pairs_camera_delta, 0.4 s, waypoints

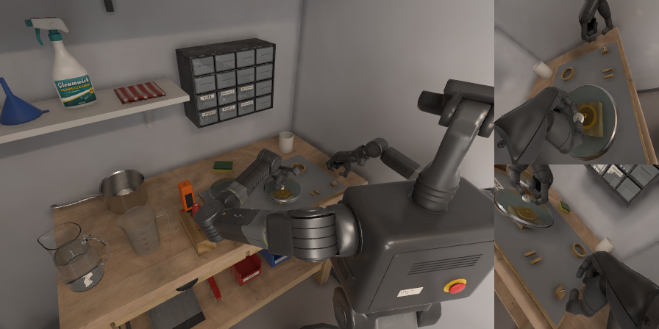R 399 40 1245, -11 76 64, -80 -45 40, 14, tips 17 24 106, 18 62 108, 6 44 74, -9 40 66, -21 39 60. L 143 96 1164, 1 82 58, -49 51 -71, 7, tips 18 -30 107, 18 -61 108, 6 -44 69, -10 -41 61, -21 -40 55. Base. Camera 836, -1 -81 -58

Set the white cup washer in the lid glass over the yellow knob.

R: position x=+1 y=+16 z=+12 rotation rx=-0.1 ry=+0.0 rz=+0.1 grip=-13 thumb thumb_x=+1 thumb_y=+8 thumb_z=-2 index index_x=+1 index_y=-6 index_z=-3 middle middle_x=+0 middle_y=+0 middle_z=-1 ring ring_x=+0 ring_y=+0 ring_z=-1 little little_x=+0 little_y=+0 little_z=-1 | L: position x=+9 y=+2 z=+17 rotation rx=+0.4 ry=+0.0 rz=-0.1 grip=-3 thumb thumb_x=+0 thumb_y=-2 thumb_z=-1 index index_x=+1 index_y=+4 index_z=-2 middle middle_x=+0 middle_y=+0 middle_z=+0 ring ring_x=+0 ring_y=+1 ring_z=+1 little little_x=+0 little_y=+0 little_z=+0 | base forward=+0 left=+0 turn_left=+0.0
